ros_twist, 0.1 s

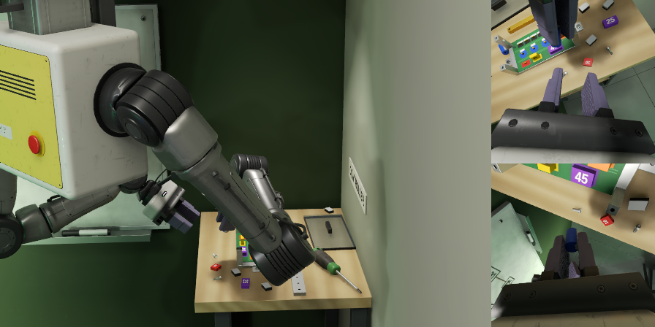R 424 4 110, 3 48 -88, -40 -80 -45, 16. L 365 72 112, 45 -65 -61, -89 -28 -36, 29. Base. Camera -758 -1237 884, 67 66 -34, 70 -72 -2

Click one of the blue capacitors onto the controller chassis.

right_twist: {linear: {x: 0.072, y: -0.013, z: -0.036}, angular: {x: -0.51, y: -0.48, z: 1.09}}
right_gripper: {position: 0.000}
left_twist: {linear: {x: 0.000, y: 0.000, z: 0.000}, angular: {x: 0.00, y: 0.00, z: 0.00}}
left_gripper: {position: 0.029}
cmd_vel: {linear: {x: 0.000, y: 0.000}, angular: {z: 0.00}}
